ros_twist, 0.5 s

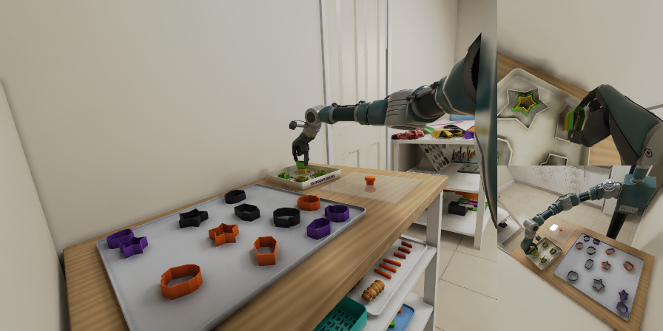R 637 -592 917, 0 0 -100, 90 -43 0, 32, tips 15 13 125, 15 75 125, 6 45 63, -10 42 56, -22 42 51. Base. Camera 128 314 1147, 65 -73 -21, -75 -65 -12

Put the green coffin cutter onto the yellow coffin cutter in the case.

twist: {linear: {x: 0.000, y: 0.000, z: -0.022}, angular: {x: 0.00, y: 0.00, z: 0.00}}
gripper: {position: 0.017}
thumb: {thumb_x: 0.000, thumb_y: 0.000, thumb_z: 0.000}
index: {index_x: 0.000, index_y: 0.000, index_z: 0.000}
middle: {middle_x: 0.000, middle_y: 0.000, middle_z: 0.000}
ring: {ring_x: 0.000, ring_y: 0.000, ring_z: 0.000}
little: {little_x: 0.000, little_y: 0.000, little_z: 0.000}
cmd_vel: {linear: {x: 0.000, y: 0.000}, angular: {z: 0.000}}
